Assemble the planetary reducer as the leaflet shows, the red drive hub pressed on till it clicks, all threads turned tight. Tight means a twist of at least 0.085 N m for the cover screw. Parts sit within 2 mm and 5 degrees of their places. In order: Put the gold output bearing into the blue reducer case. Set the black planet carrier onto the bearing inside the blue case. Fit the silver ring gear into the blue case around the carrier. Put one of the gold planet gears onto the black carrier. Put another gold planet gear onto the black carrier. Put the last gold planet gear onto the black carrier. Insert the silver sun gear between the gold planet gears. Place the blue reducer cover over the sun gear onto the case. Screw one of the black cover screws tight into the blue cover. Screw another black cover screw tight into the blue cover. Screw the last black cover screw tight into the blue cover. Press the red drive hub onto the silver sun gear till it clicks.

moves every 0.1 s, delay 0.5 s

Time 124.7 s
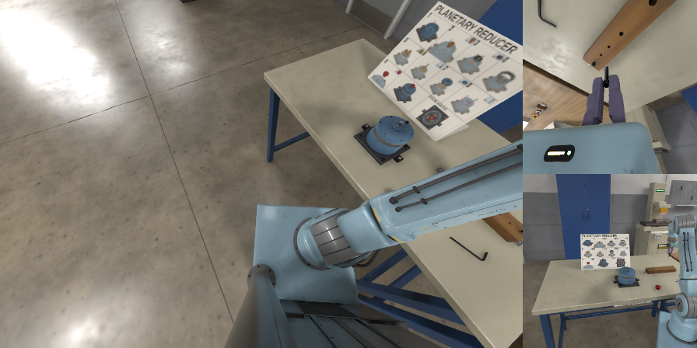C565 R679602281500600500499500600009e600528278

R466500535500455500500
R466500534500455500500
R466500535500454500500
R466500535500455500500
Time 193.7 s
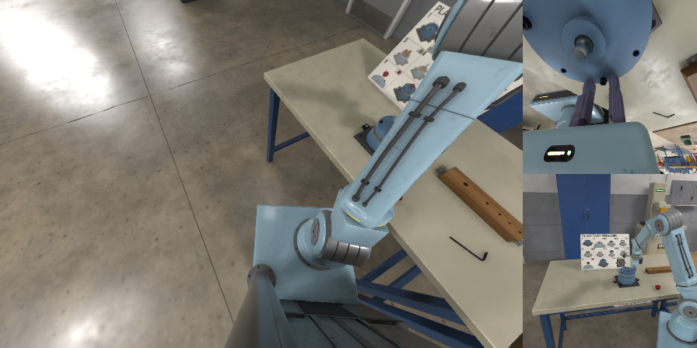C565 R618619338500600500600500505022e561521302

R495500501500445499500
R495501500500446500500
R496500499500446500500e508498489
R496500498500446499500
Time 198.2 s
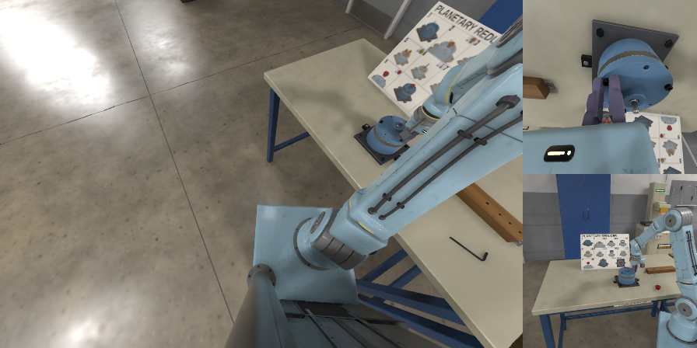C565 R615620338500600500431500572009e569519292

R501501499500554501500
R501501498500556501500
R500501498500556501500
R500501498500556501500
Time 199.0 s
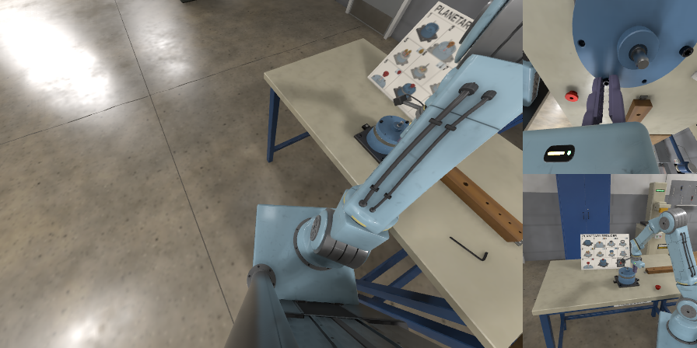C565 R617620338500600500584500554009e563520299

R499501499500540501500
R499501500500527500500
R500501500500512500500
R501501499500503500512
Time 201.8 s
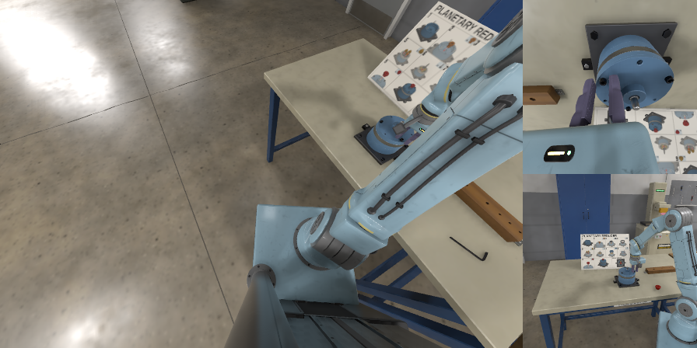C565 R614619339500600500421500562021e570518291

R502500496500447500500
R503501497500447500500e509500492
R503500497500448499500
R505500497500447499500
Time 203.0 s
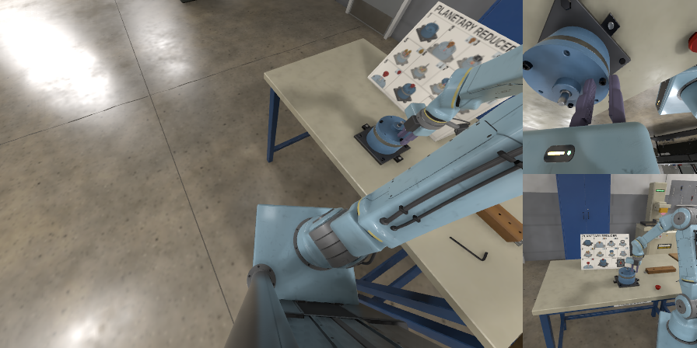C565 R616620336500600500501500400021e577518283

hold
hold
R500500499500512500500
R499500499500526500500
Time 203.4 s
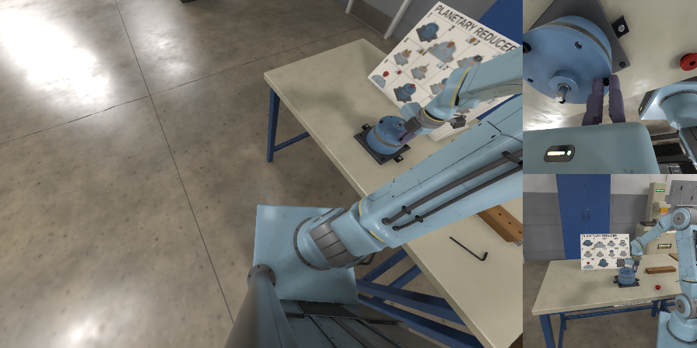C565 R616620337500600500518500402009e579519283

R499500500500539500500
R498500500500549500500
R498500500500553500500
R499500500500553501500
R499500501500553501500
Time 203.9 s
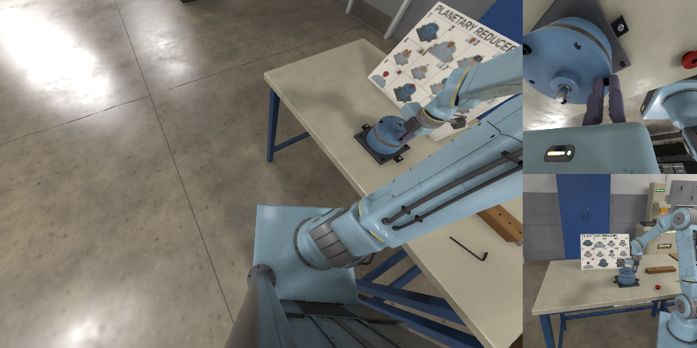C565 R616620337500600500505500400009e578519284

R499500501500553500500
R499500501500552500500
R500500501500553500500
R500500501499553501500
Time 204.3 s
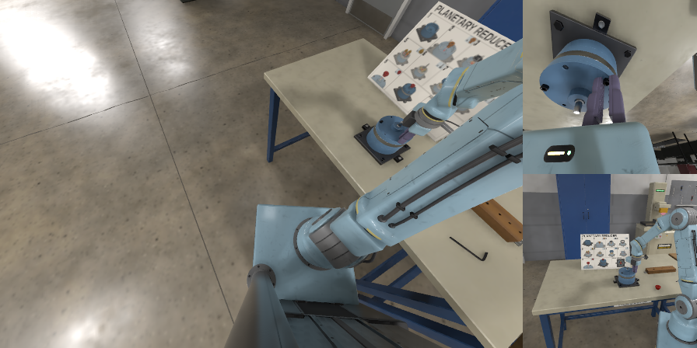C565 R615620337500600500446500416009e575519286

R500500501499553501500
R501500501500553501500
R501500501500553501500
R501500500500553501500
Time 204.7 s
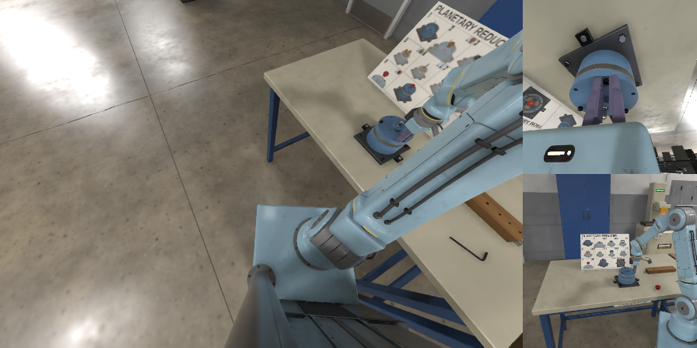C565 R615620337500600501402500480009e572518288

R501500500500553501500
R501500500500554501500
R501501500499555501500
R501501499499555501500
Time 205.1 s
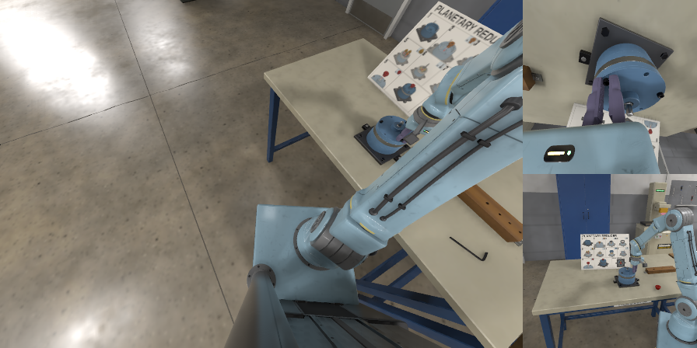C565 R615620338500600501424500565009e569519292

R501501499500555501500
R501501499500555501500
R501501498500556501500
R501501498500556501500e494502507
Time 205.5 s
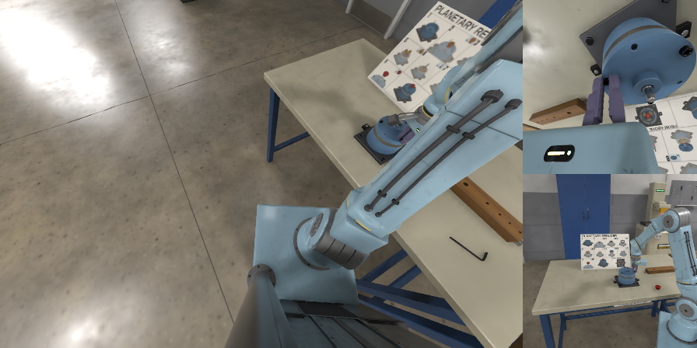C565 R616620339500600501485499599009e567519294

R500501498500556501500
R500501498500556501500
R499501498500557500500
R499501498500558500500
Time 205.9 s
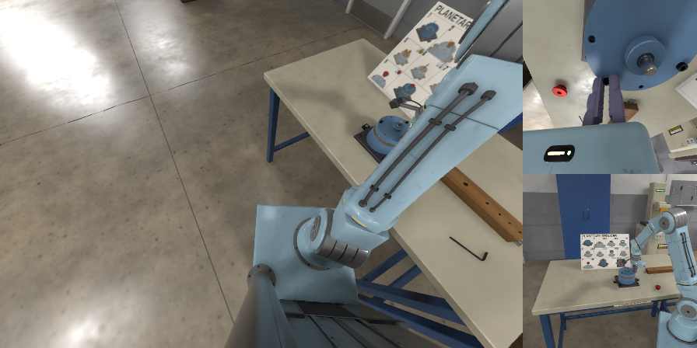C565 R617620338501600500571500571009e563520299

R499501498500553501500
R499501499500541501500
R499501499500526500500
R500501500500513500500
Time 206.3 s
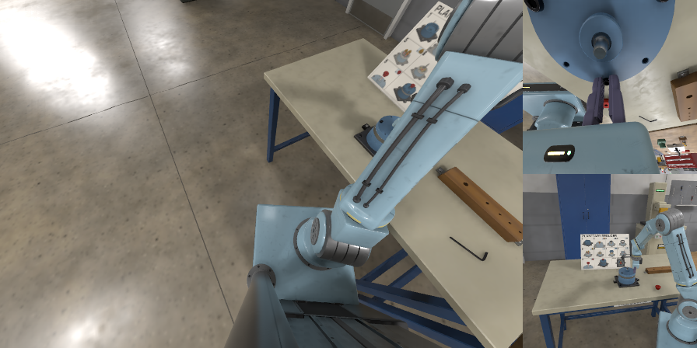C565 R617620338500600500600500503009e561521302

R501501499500503500512
R502499497
R504498497500494500500
R503498499500482500500
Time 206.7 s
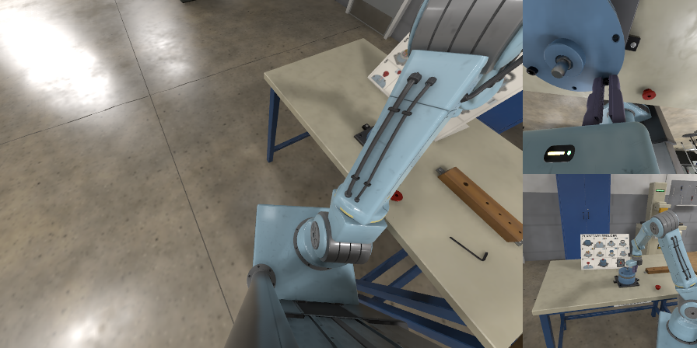C565 R617620337500600500575500434009e556523307

R502500502500468500500
R502500503500454499500
R502499505500445499500
R500499505500443500500
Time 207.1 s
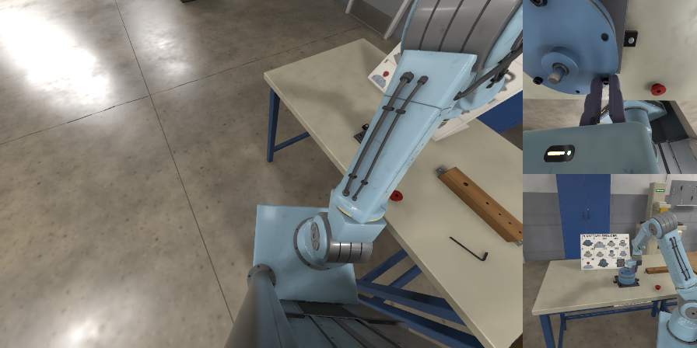C565 R617620336500600500567500425016e555523308

R499500505500442500500
R499500504500442499500
R498500504500443499500
R497500504500443500500
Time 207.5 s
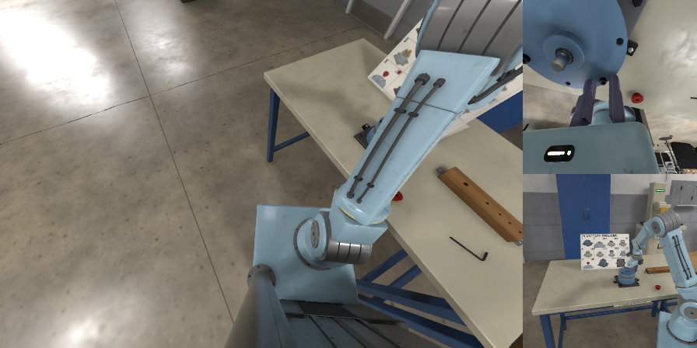C565 R618619337501600500596499473021e559521304

R496499503500445500500
R495499502500445500500
R495500501500445500500
R496501499500444499500
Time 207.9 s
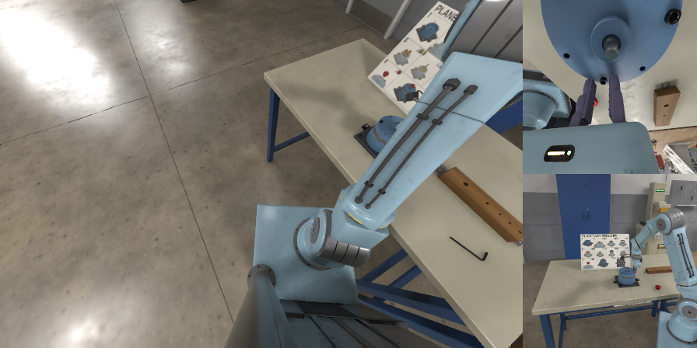C565 R618619339501600500582499557021e564520299

R496500498500445499500
R495499498500446499500
R496500498500448500500
R497500497500447500500
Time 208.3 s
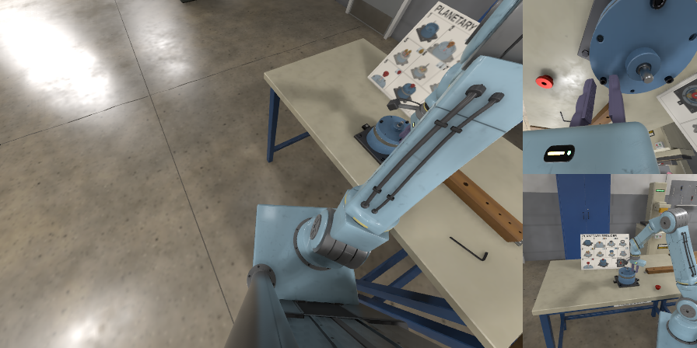C565 R616619340500600500512500599021e567519296

R498500496500447499500
R498500495500448499500
R500500495500448500500
R501500496500447500500
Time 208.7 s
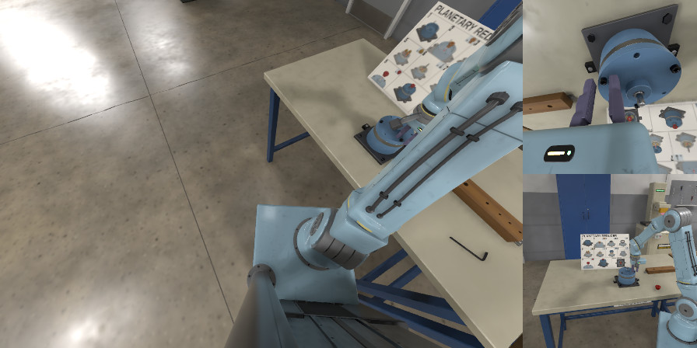C565 R614619339500600500435500576021e569518292

R501500496500448499500
R502500496500448499500e508500491
R503500496500447500500
R504500497500447500500
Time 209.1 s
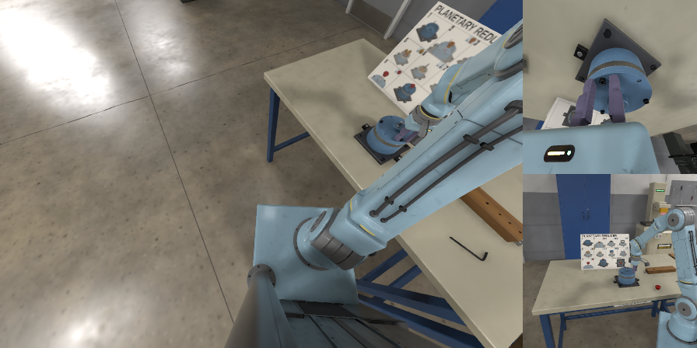C565 R613619338500600500401500517021e570518289

R504500498500447500500
R504501499500448500500
R503502502500456500500
R502502504500467500479
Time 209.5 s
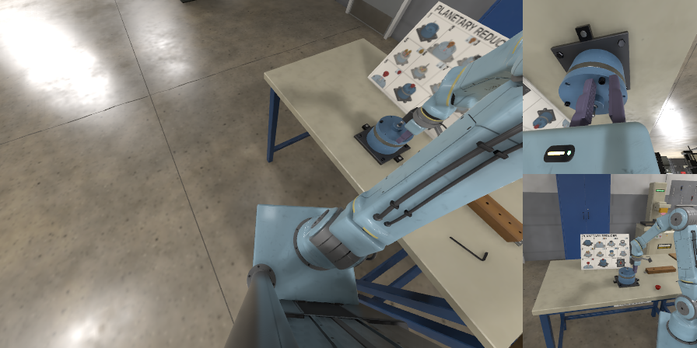C565 R614619336500600500419500441021e573518286

R501502503500482500500
R501501501500494500500
R500500500
hold
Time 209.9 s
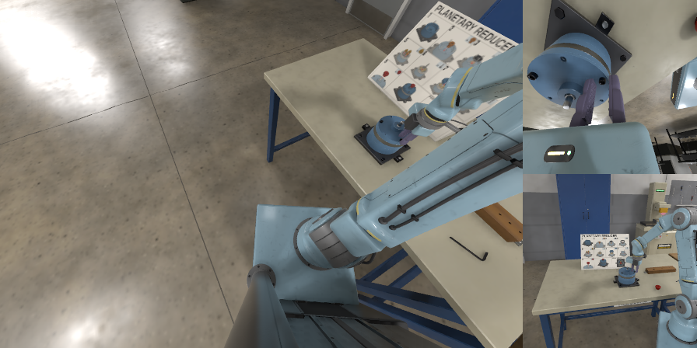C565 R616620335500600500494500400021e577518283

hold
R500500500500512500500
R499500501500526500500
R499500502500540500500
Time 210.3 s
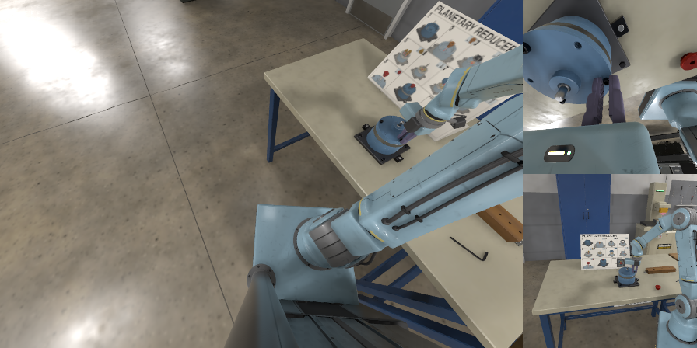C565 R616620337500600500518500402009e578519283

R499500502500549500500
R500500502500553500500
R500500502500555500500
R501500502500555500500
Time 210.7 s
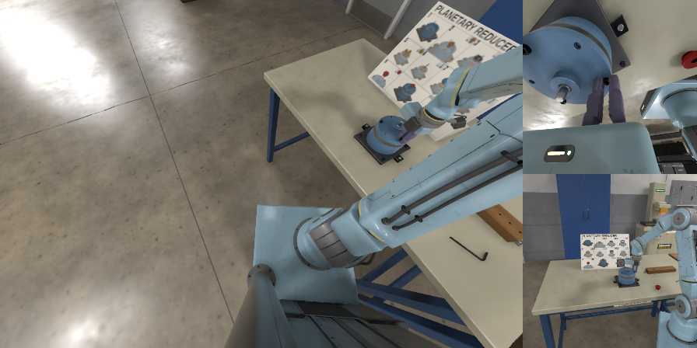C565 R616620337500600500505500400009e578519284

R501500501500555500500
R501500501500555500500
R502500501500555500500
R502500500500555500500
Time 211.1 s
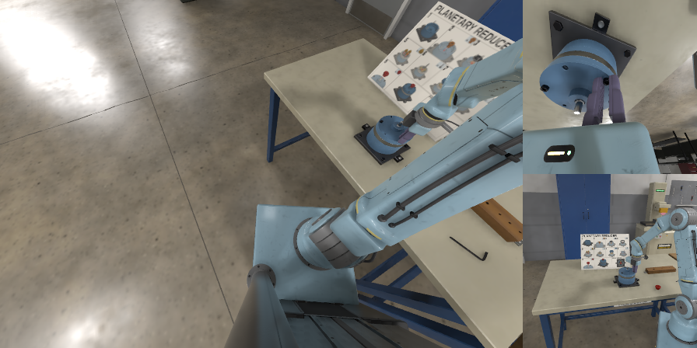C565 R615620337499600499445499416009e576519286

R502500500499555500500
R502500499499555500500
R502500499500555501500
R502500498500555501500
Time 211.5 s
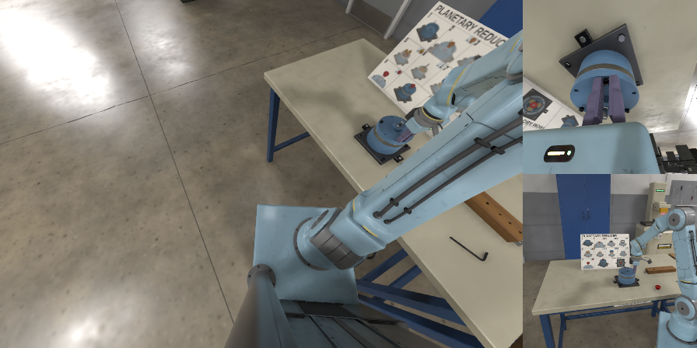C565 R615620338499600500401499484009e573518289

R501500498499555501500
R501501497499554501500
R501501497499556501500
R500501497499556501500
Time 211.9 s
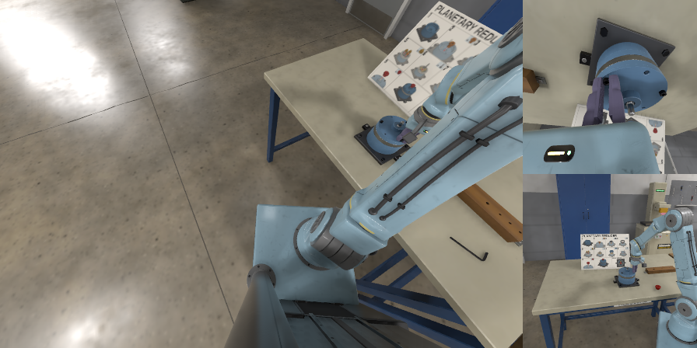C565 R615620338500600500421500561009e569519291

R500501497499555501500
R500501497500555501500
R500501496500557501500
R499501496499557502500
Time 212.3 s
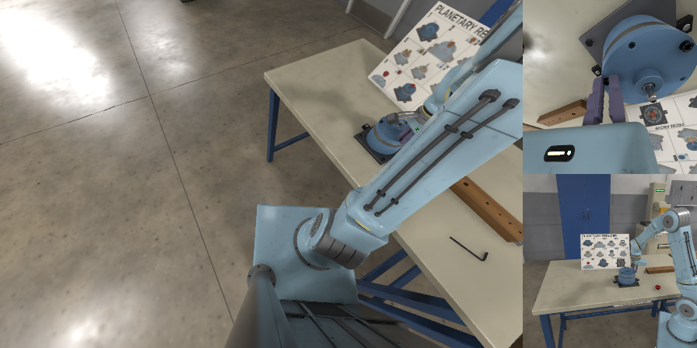C565 R616620339501600501501499600008e566519295

R498501496499558502500
R498501497500556501500
R498501498500544501500
R499501498500532501500
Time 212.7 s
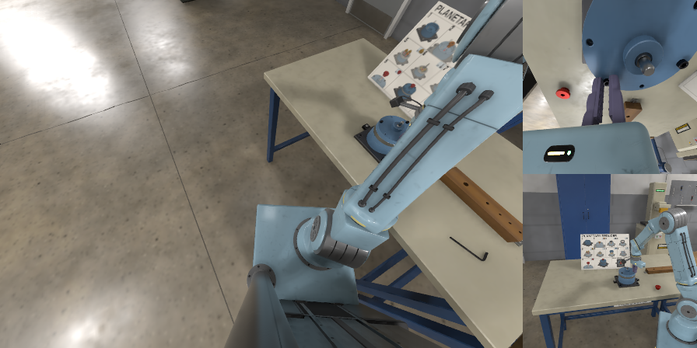C565 R616620339501600501575498566009e562520299

R499501499500517501500
hold
hold
R499501500500500500510
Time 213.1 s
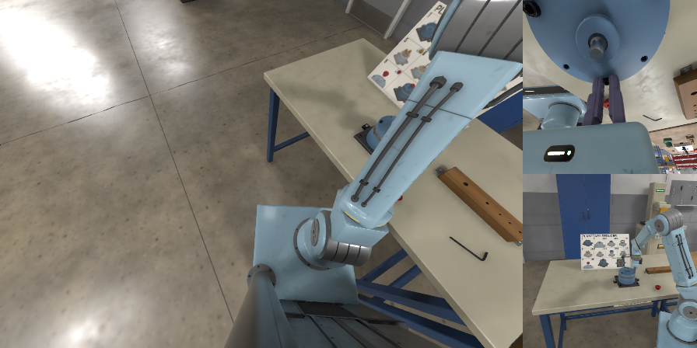C565 R617620338501600500600499499009e559521303

R499500499500500500508
R500499499
R501498499
R501491499
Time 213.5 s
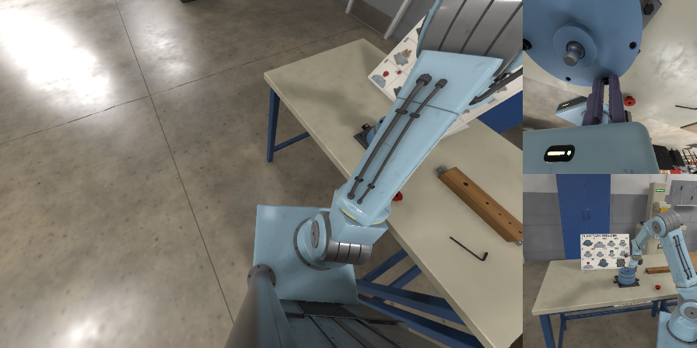C565 R617620337500600500595500469009e557522305

R500484498500500500539
R500485490504497499500
R501492480508493498500
R502503469512489497500
R502513463516487496500
R502515464515488497500
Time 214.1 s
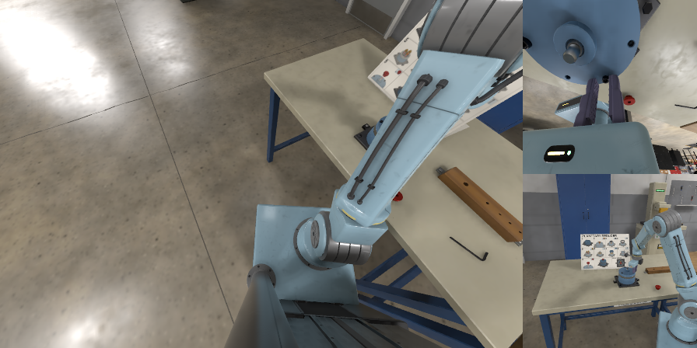C565 R617618337500600500595500469017e557521304

R501512468513490498500
R500511472512490499500
R501511472512490500500
R501512473512490500500
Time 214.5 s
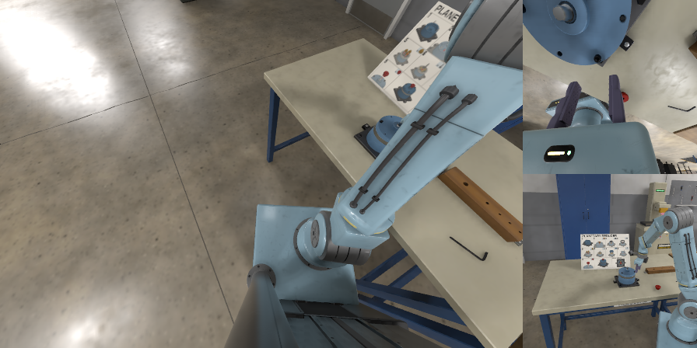C565 R618615329502599511598500479051e558516292

R501511474511490500500
R500511472512490500500
R500512469513490501500
R500511470512490501500
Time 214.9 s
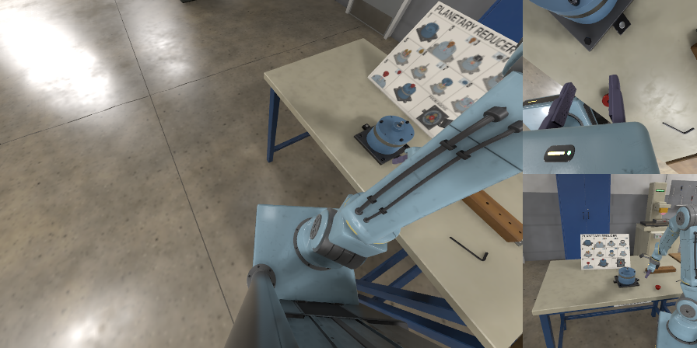C565 R618621314502595532600500495052e562514280

R500509477509492501500
R500506486506494501500e521507494
R500503494e510503495
hold
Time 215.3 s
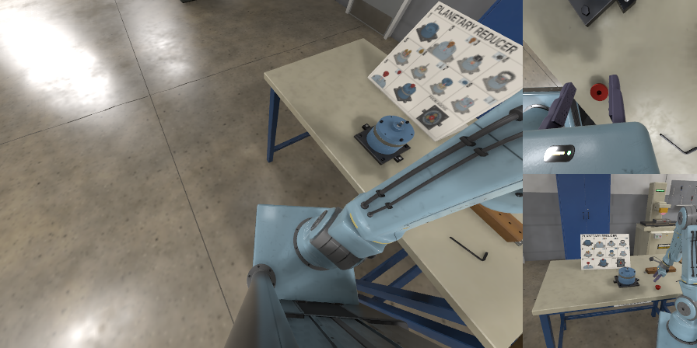C565 R618626302495587549600500510052e571516278

hold
hold
R496505506
R492510512
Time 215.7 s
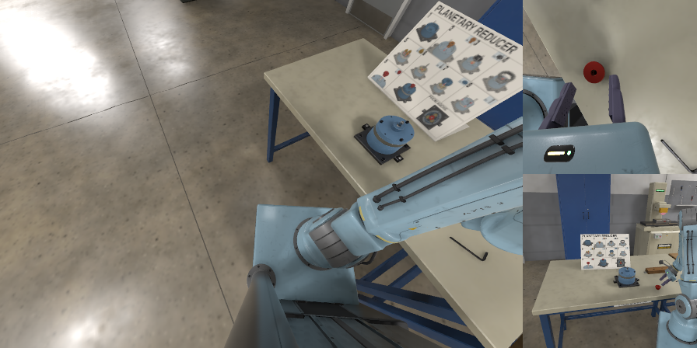C565 R618630292487579560598500521052e584520276

R492513513
R494513510
R496513507
R498511503
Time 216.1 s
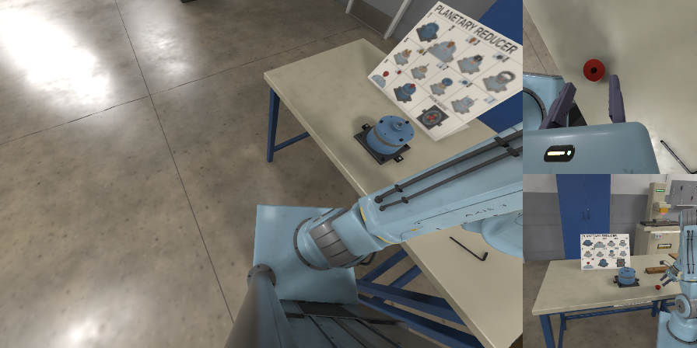C565 R618630292486579560598500522052e585520276

R499507500
hold
hold
R500500500500500500460
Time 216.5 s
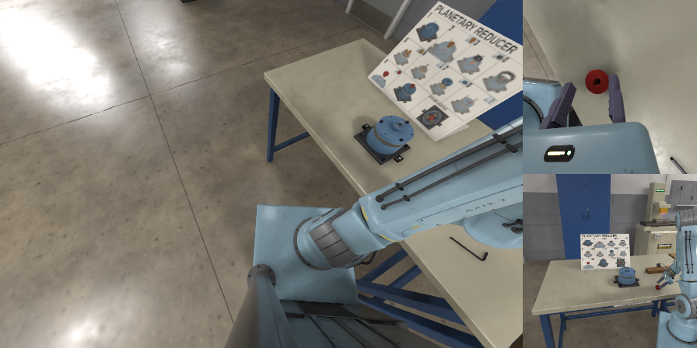C565 R615635297486579560598500522052e587522280

R500500500500500500460
R500500500500500500460
R500500500500500500461
hold
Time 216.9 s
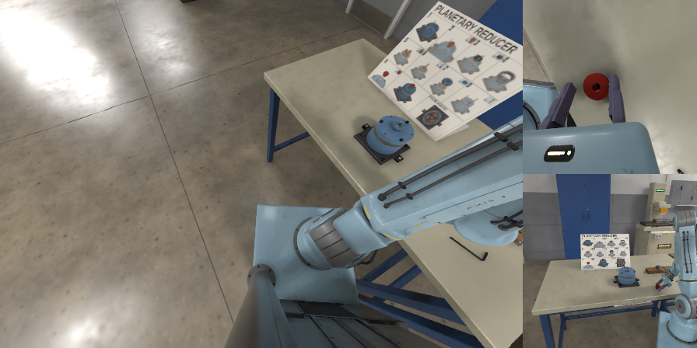C565 R614638297487579560598500522052e590523281

hold
hold
hold
R500490500
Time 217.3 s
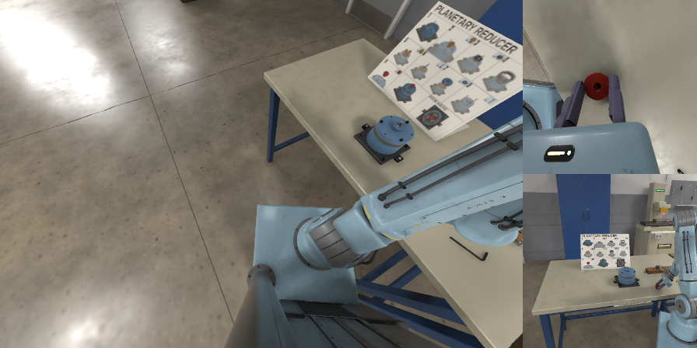C565 R614638297487579560598500522036e590523281

R500480503
R501472514500503500500
R503469527500507500500
R504468537500509500500
R505469543500510500500
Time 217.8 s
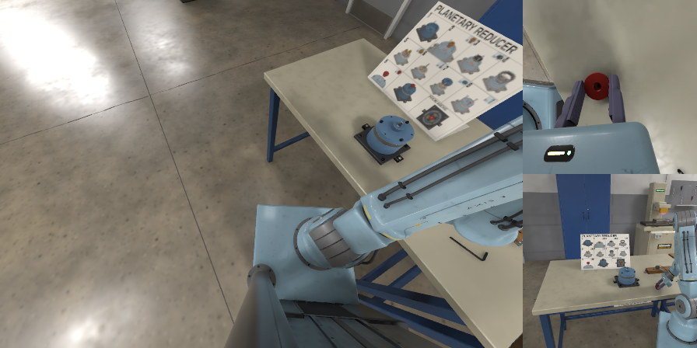C565 R614638297486579560598500522036e590523281

R505470546501510500500
R505470545501511500500
R505470545500511500500
R505471545500511500500
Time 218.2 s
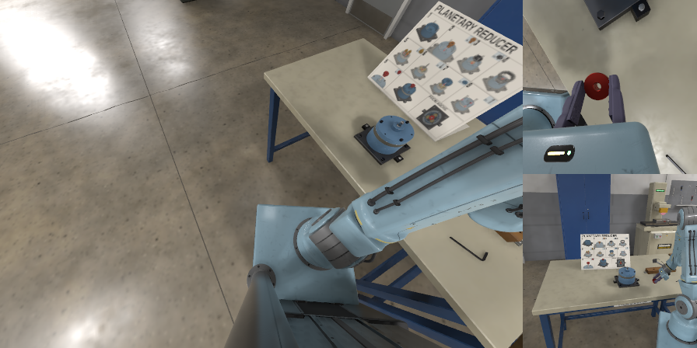C565 R615624308492579561599500513036e573516278

R505474543501511500500
R505479538501510500500
R503494525500506500500
R502508512
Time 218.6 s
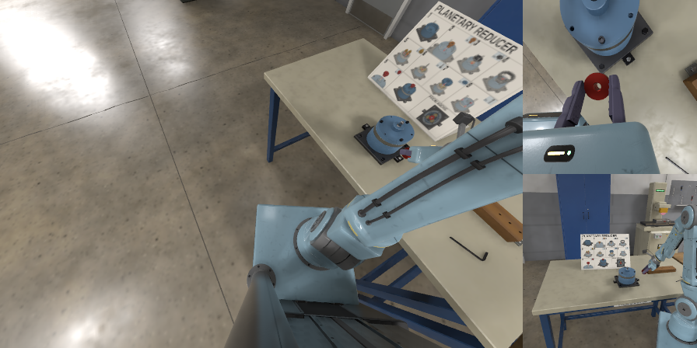C565 R618613325501579561600500499036e564514276

R501509503
R500504500
hold
hold
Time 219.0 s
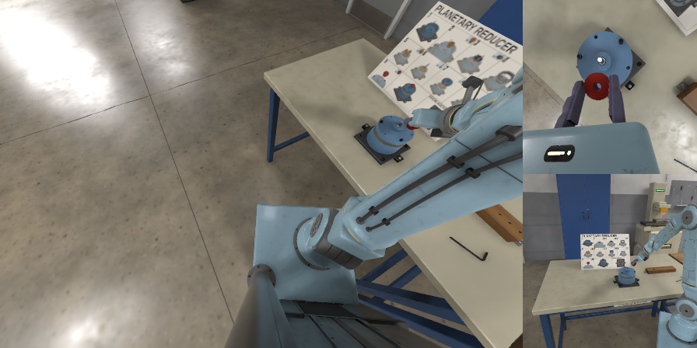C565 R620603343510579561599500484036e559513276

R500500500
hold
R500500501
R501501507
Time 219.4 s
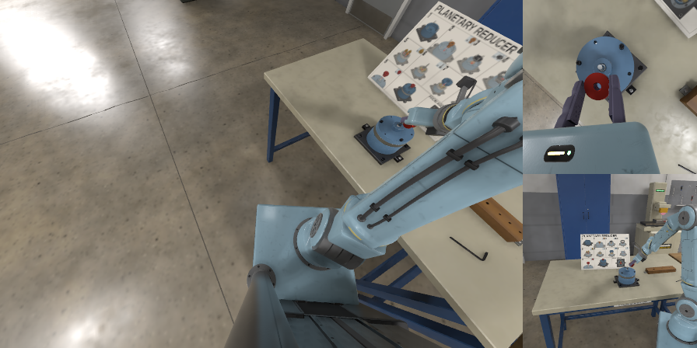C565 R620605345510579560599500484036e560514279

R503501513
R503503516501500499500
R502504514
R502506509
R501507503
R500508500
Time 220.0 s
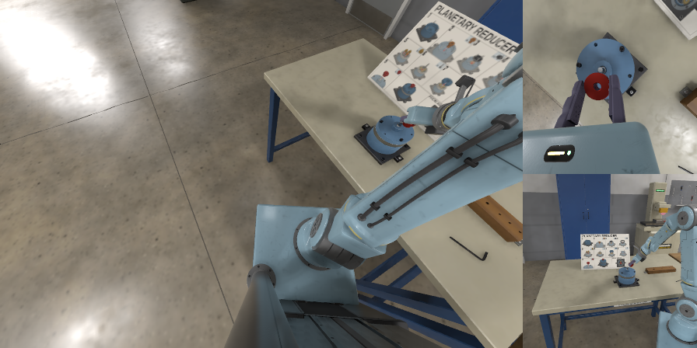C565 R620606347510579560599500484036e561514280

R500508500
R500509500
R500509500
R500506500
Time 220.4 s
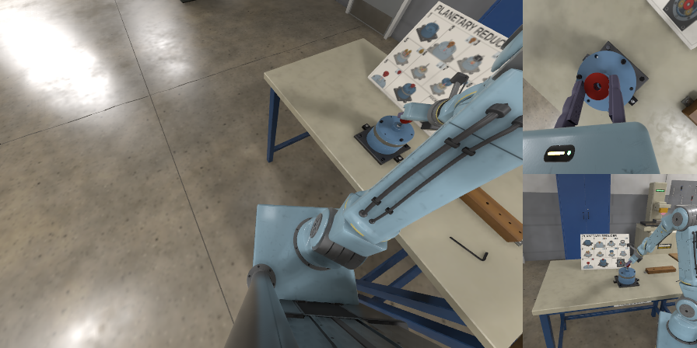C565 R621608351511578561599499484036e563515285

hold
hold
R500503499
R500506499
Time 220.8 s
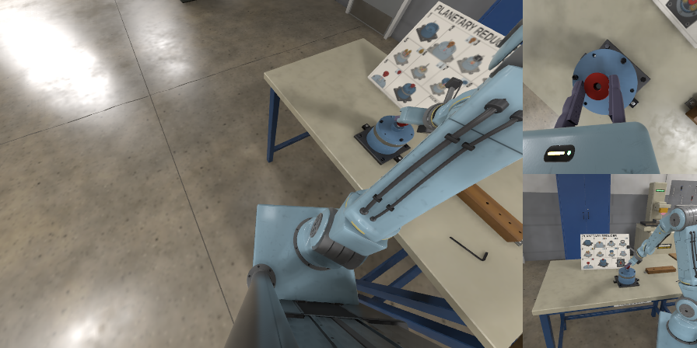C565 R621612352511578561599499484036e565516288

R500508500
R501510500
R501510499
R501509499
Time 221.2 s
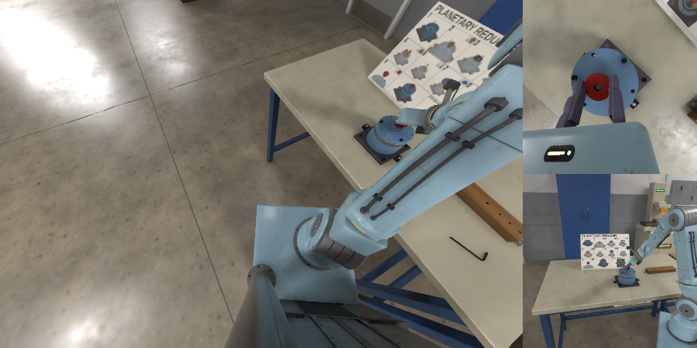C565 R621613352511578561599499484034e565516288

R500505499
R501501499
R501498499
R501495499
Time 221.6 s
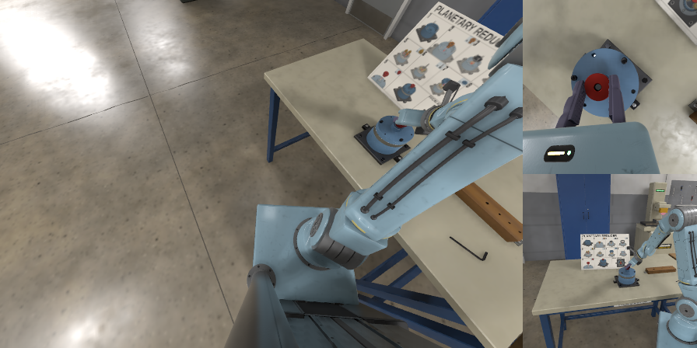C565 R621613352510577562599500484034e566517288

R501494499
hold
hold
hold
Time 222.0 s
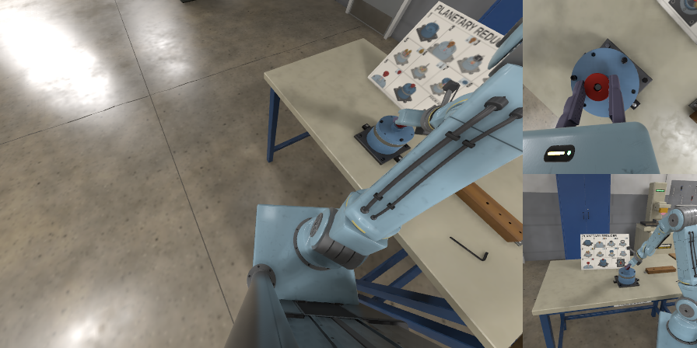C565 R621613352510578562599500484034e565517288

R501503499
R501505499500501500510
R501504499500501500509
hold
hold
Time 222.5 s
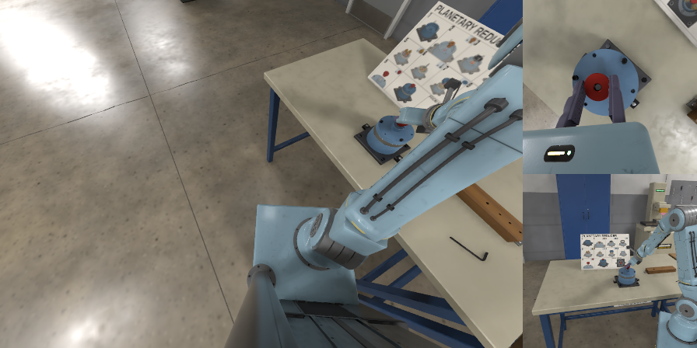C565 R621612352511578561599499484034e565516287

hold
hold
R501498500
R501492500
